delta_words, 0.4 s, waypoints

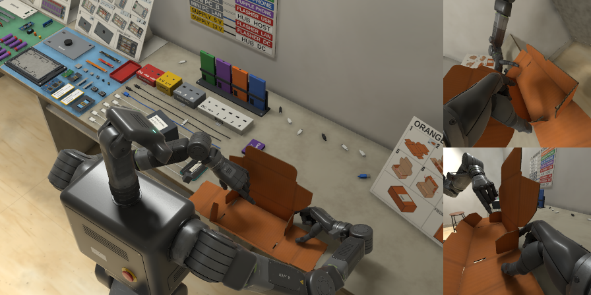R 191 1492 1038, -74 66 9, -19 -34 92, 50, tips 23 2 125, 16 91 126, 6 44 74, -10 40 66, -21 39 60. L 7 1429 1123, 22 96 15, -78 9 62, 69, tips 15 10 124, 15 -104 124, 6 -44 74, -10 -40 66, -21 -39 59. Base. Camera 2299, -2 73 68, 100 3 0

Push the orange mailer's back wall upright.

R left 4 down 10 near 2 tipaway 1 ccw 1 tipright 1 open 3t468496495i500498501m500500500r500500500l500500500 L left 100 away 40 tipnear 4 ccw 7 tipright 12 open 2t500501499i500499500m500500500r500500499l500500500 B500499500
